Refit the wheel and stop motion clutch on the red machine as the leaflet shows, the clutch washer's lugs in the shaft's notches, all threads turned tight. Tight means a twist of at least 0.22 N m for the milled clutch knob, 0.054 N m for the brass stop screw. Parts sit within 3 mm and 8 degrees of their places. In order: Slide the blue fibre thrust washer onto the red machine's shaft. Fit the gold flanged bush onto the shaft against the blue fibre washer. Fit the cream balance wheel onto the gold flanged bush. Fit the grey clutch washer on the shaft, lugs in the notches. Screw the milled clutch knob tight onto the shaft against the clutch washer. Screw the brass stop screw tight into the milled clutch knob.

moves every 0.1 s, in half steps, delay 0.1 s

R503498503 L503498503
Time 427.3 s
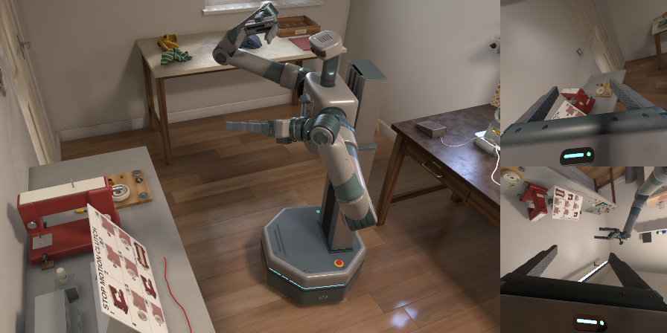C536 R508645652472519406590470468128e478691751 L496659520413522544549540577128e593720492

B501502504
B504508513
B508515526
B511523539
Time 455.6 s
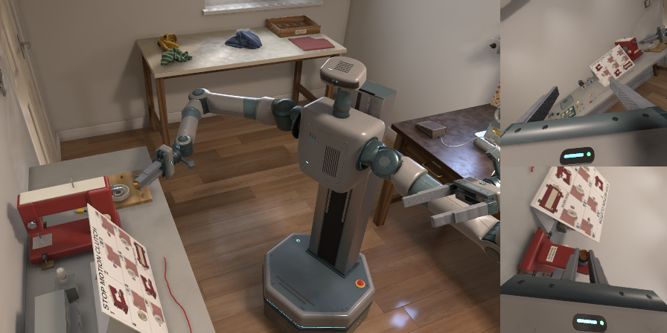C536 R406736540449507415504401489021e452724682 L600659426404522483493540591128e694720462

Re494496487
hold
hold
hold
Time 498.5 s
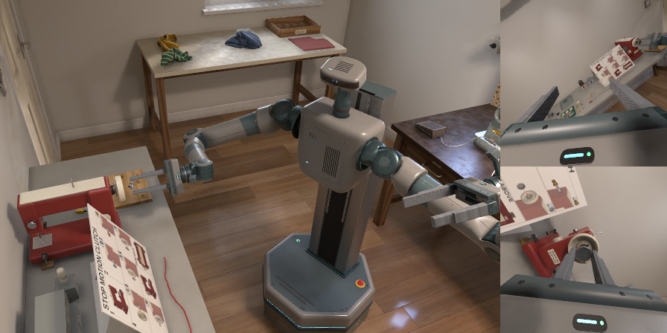C536 R402735539407500463479417552038e450757646 L600659426404522483493540591128e694720462

hold
hold
R501498504
hold
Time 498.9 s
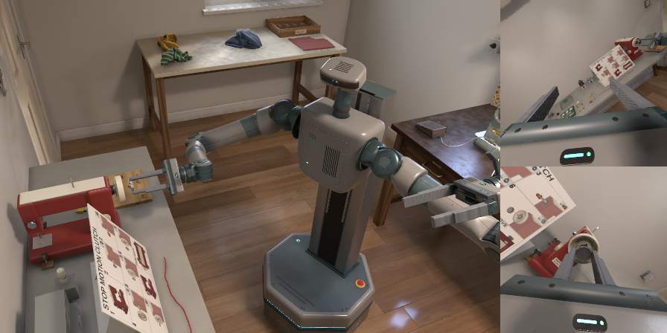C536 R402735539407499463473432568038e451760645 L600659426404522483493540591128e694720462

R499498503
R489498499
R480498496
R477498495
R477498493
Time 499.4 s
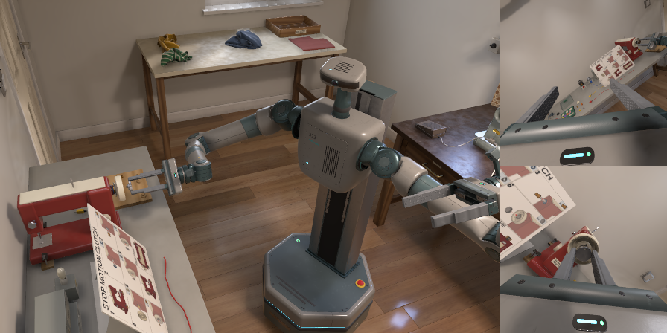C536 R400735539407499463473432568038e451760645 L600659426404522483493540591128e694720462

R477498495
R479498494
hold
hold
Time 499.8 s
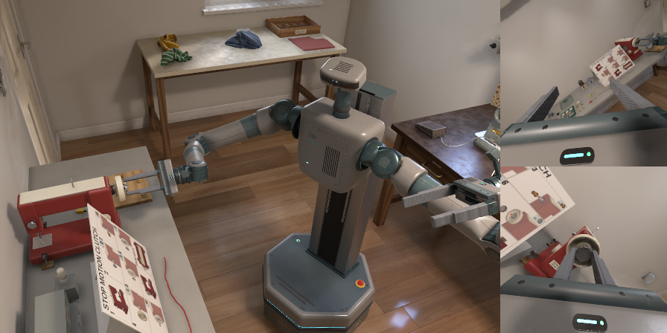C536 R396735537407499463473432568038e451759644 L600659426404522483493540591128e694720462

hold
hold
R496498499458500482500e511522488
R496498499418500465500
R496498499384500451500e541576470
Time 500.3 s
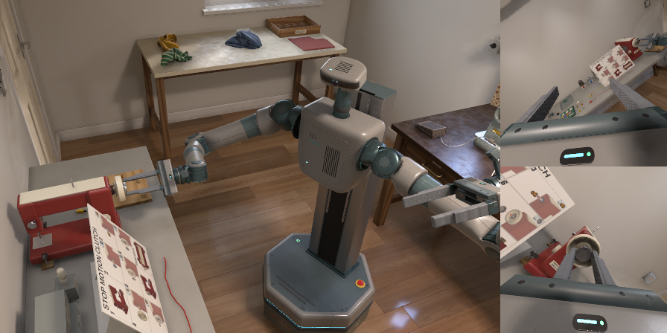C536 R396735537407499463472435570038e451760644 L600659426404522483493540591128e694720462

R496498499372500447500
R496498499367500444500e559592456
R496496499365500445500
R496496499363500445500e577596438
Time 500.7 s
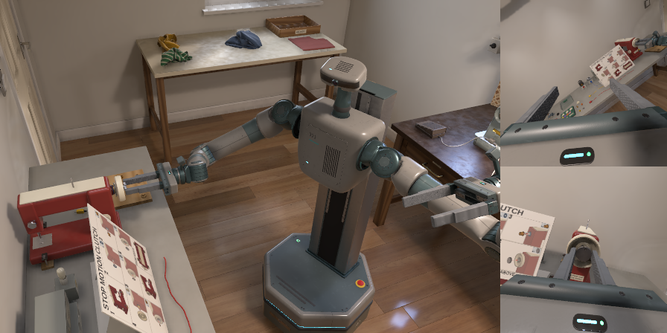C536 R396735537407500463463499593038e458773638 L600659426404522483493540591128e694720462

R496496499363500445500
R496496499363498445500
R496496499363498445500e600584407
R497496499363498445500
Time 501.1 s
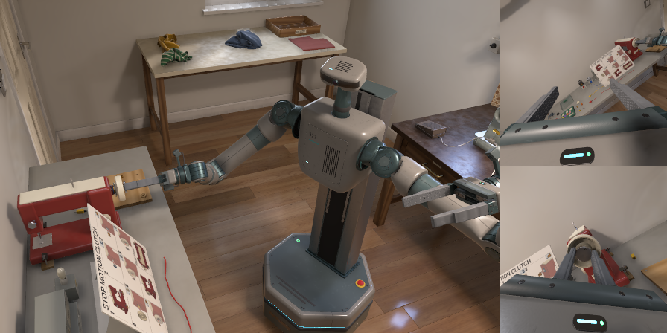C536 R396735537407500464474571566038e471788628 L600659426404522483493540591128e694720462

R497496499365498445500e607560388
R497496499365498445500e613548380
R498496501363500445500e613534374
R498496501363500445500
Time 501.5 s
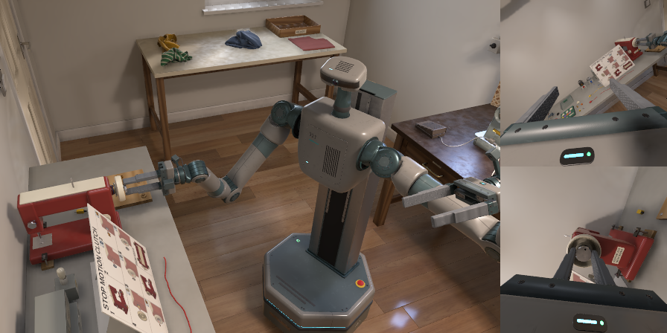C536 R396735537407500463500600499038e487799611 L600659426404522483493540591128e694720462

R498496501363500445500e614504363
R498496501363500445500
R498496501370500447500e602474367
R498498501404500461500
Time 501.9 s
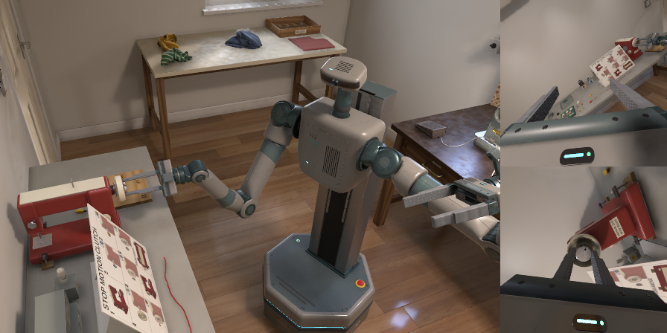C536 R396735537407500463526569433038e505801590 L600659426404522483493540591128e694720462

hold
hold
R498498501491500497500
hold
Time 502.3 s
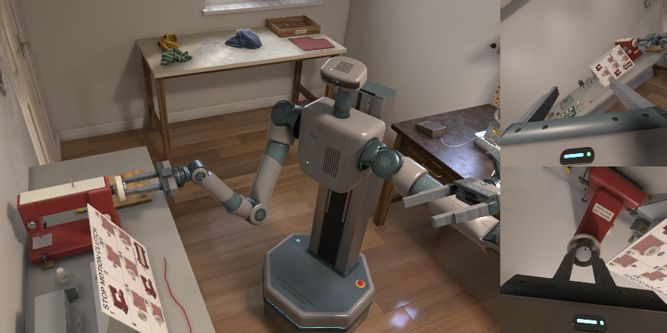C536 R396736537407500463535532412038e514798578 L600659426404522483493540591128e694720462

hold
R498498501498500501510
hold
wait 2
R498498501500500500500
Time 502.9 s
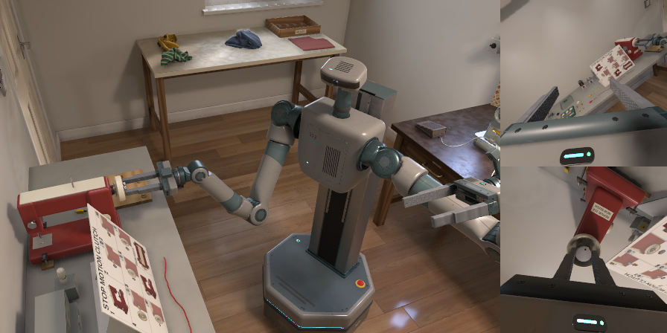C536 R396736537407500463535531411038e514798577 L600659426404522483493540591128e694720462

hold
hold
hold
R501496504507500502500
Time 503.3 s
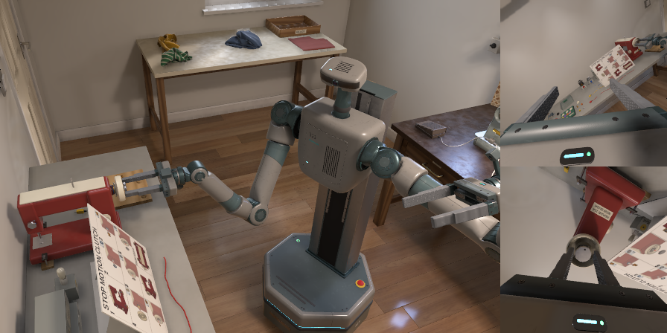C536 R396736537407500463535531412048e514798577 L600659426404522483493540591128e694720462

R501498504542500518500
R501498502582500535500e436522583
R499500504614500548500
R499500504631500555500e390514636
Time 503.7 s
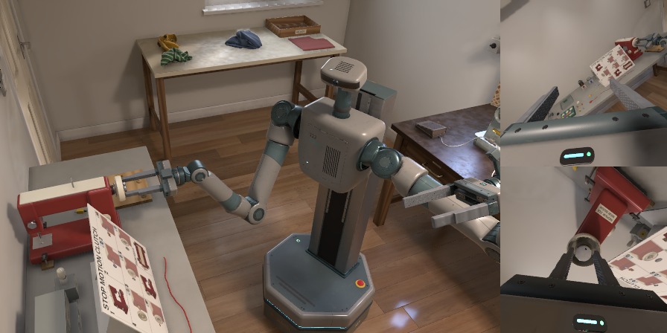C536 R396735537407500463532548418048e511799582 L601659426404522483493540591128e694720462

R501500504636500557500e384500642
R503500501638500557500
R501500502638500557500e378464636
R501500502638500557500
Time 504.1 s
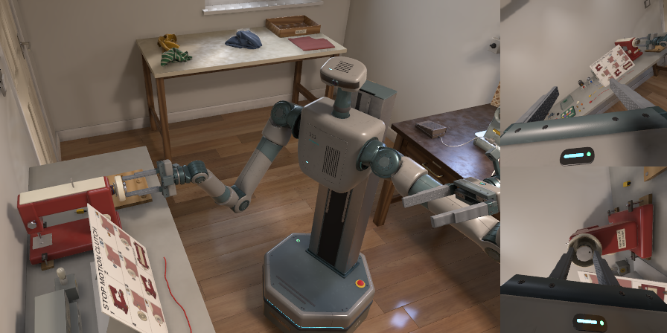C536 R396735537407499464509596474048e494801603 L600659426404522483493540591128e694720462

R499500504638500557500e380434622
R499500504638500557500
R499500504638500557500e392410602
R499500504640500556500
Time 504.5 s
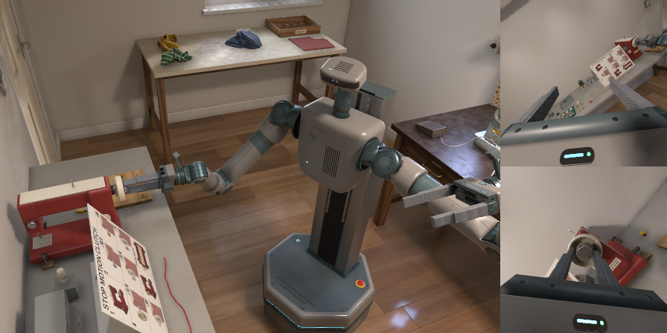C536 R396735537407499464480585548048e476792623 L600659426404522483493540591128e694720462

R499500504639500554500
R499500504637500555500e418396564
R499500504638500557500
R497500505638500557500
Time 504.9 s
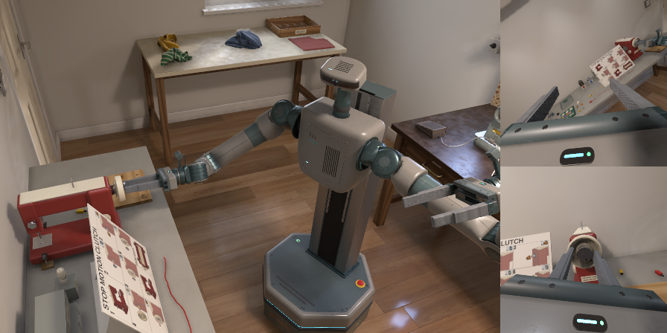C536 R396735537407499463464520591048e461777636 L600659426404522483493540591128e694720462

R497500505638500557500e445400537
R499500504638500557500
R499500504640500556500
R499498504640500556500e463412516
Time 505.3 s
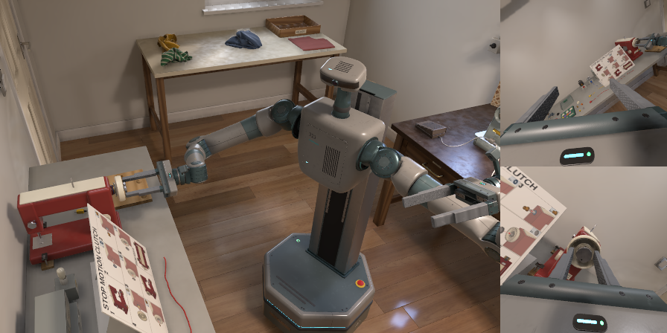C536 R396735537407499463470442576048e452761643 L600659426404522483493540591128e694720462

R499498504638502557500
R499498504638500557500
R499500504638500557500e475424506
R499498504638500557500
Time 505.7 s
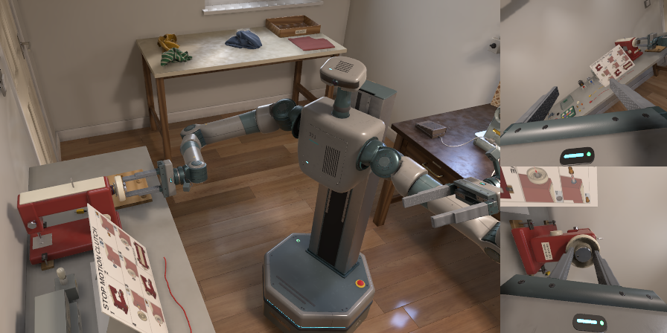C536 R396735537407499463496401512048e446748645 L600659426404522483493540591128e694720461

R499498503638500559500
R501498502638500559500e482430497
R499500503638502557500
R501498504638502557500
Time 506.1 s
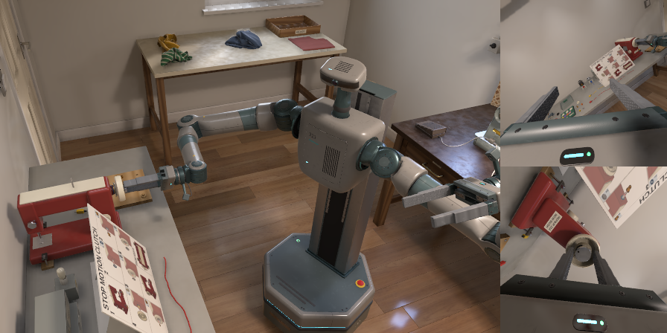C536 R396735537407499463525423441048e443737646 L600659426404522483493540591128e694720462

R501498502640500556500
R501498504640500556500e489434493
R499498504640500556500
R499498504638500559500
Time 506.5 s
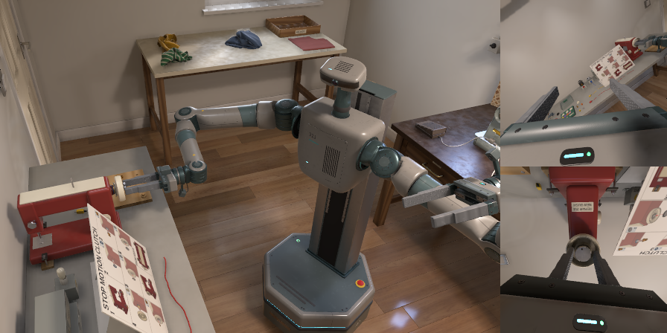C536 R396735537407500463537495407048e441727645 L600659426404522483493540591128e694720462

R499498503638500559500e495436483
R501498502638500559500
R501498502638500557500
R501500502633502554500e498432475
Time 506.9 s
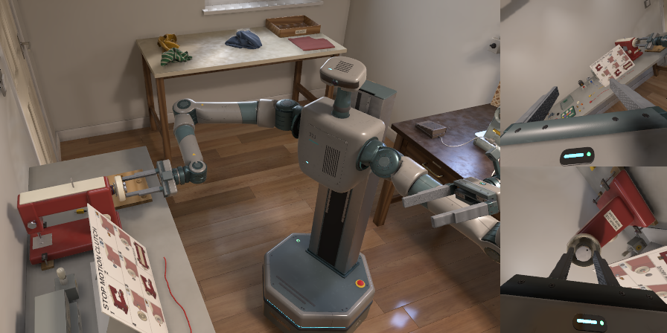C536 R396735537407499463526570433048e440716643 L600659426404522483493540591128e694720461

R499498504596502539500
R499498504555502522500
hold
hold
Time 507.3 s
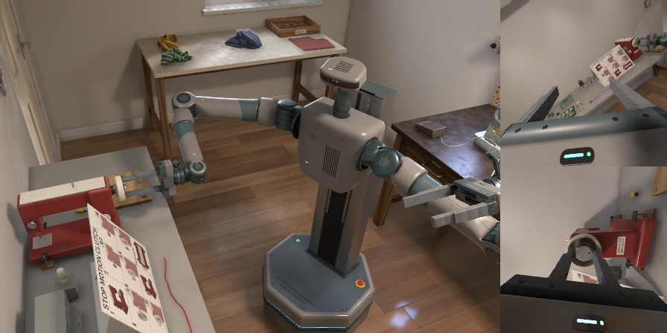C536 R396735537407499463505599484048e440708640 L600659426404522483493540591128e694720462

hold
hold
R501498502500500500460
R501498502500500500460
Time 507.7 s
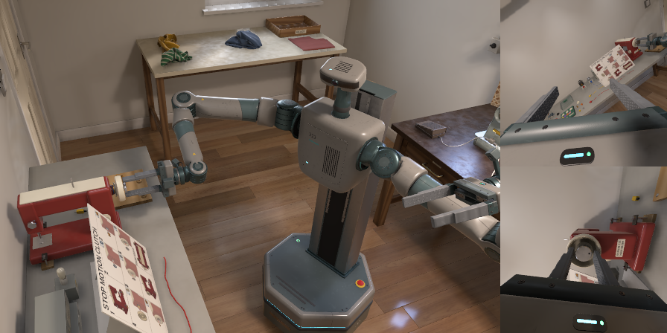C536 R396735537407500463504599488048e440707640 L600659426404522483493540591128e694720462

R501498502500500500460
R501498502500500500490
R501498502492500496490
R501498502457500482490
R501498502416498466500
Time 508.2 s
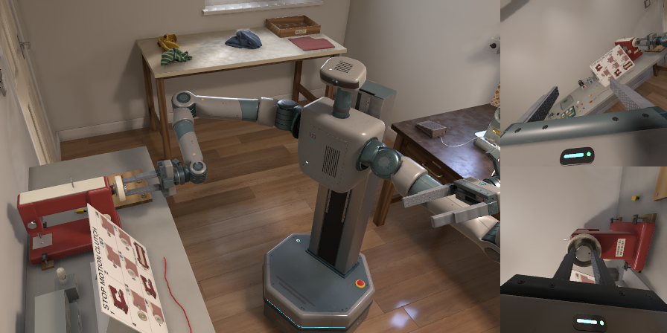C536 R396735537407500463505599486039e440707640 L600659426404522483493540591128e694720462

R501498502384498453500
R501498502370498447500e502560518
R501498502365500445500
R501498502362500443500
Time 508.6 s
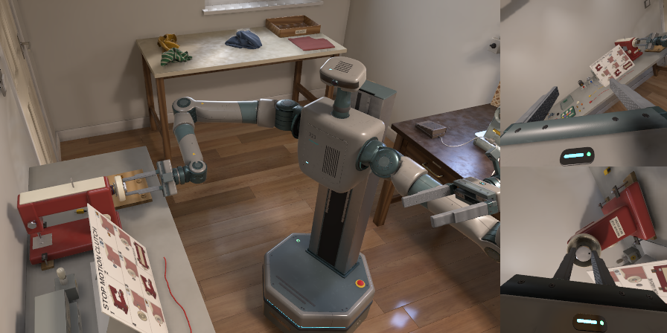C536 R396735537407500463526570433039e440715642 L600659426404522483493540591128e694720462

R501498502360500442500
R501498502360500442500
R501498502360500442500e509564510
R501498502360500444500
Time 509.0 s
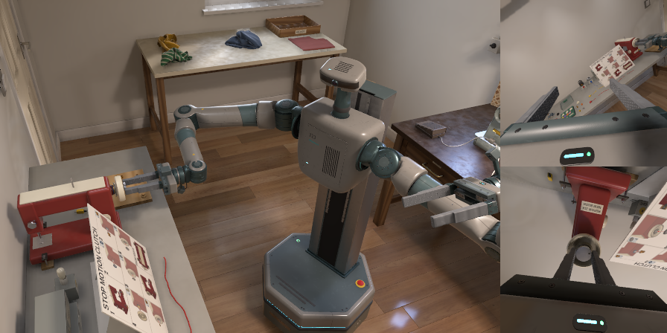C536 R396735537407500463537495407039e441725645 L600659426404522483493540591128e694720462

R500498500360500444500
R500498500362500443500e513564502
R500498500362498441500
R500498500360498442500
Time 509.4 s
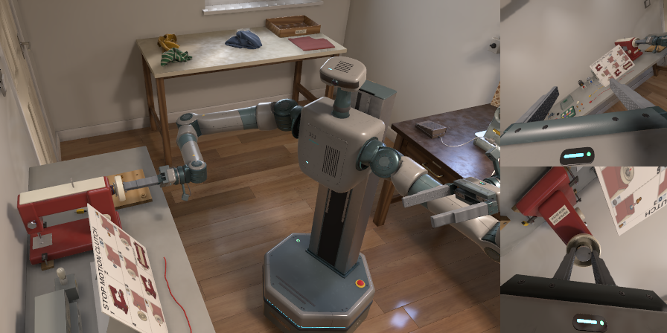C536 R396735537407500463524423440039e443736646 L600659426404522483493540591128e694720462

R500498500360500442500e520568496
R500498500360500442500
R502498499360500444500
R502498499360500444500e529578486
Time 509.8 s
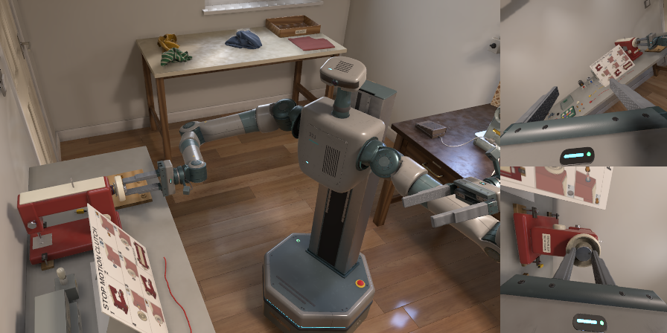C536 R396735537407500463495401512039e446746645 L600659426404522483493540591128e694720462

R502496499360500444500
R502496499360500444500
R502496499360500444500e544592473
R500496500360500444500
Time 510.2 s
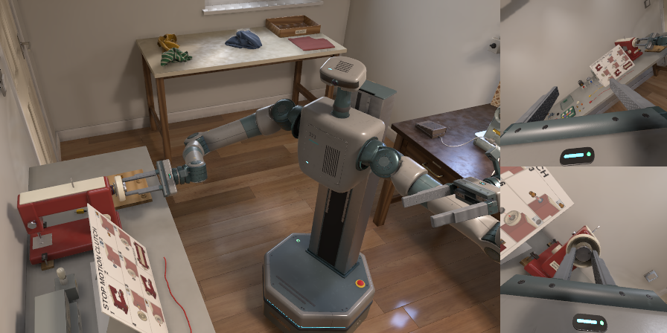C536 R396736537407500463470442576039e451759643 L600659426404522483493540591128e694720461

R500496500360500444500
R500496500360500444500e566600450
R500496500360500442500
R500496500360500442500e582598430
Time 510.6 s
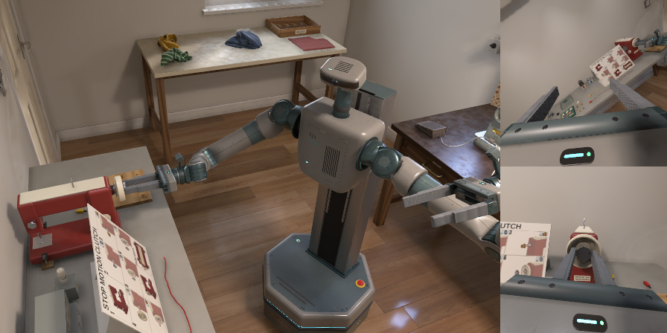C536 R396736537407500463464520591039e459774638 L600659426404522483493540591128e694720462

R500496500360500442500
R500496500360500444500e600590407
R501496502360500444500
R501496502360500444500e611568387
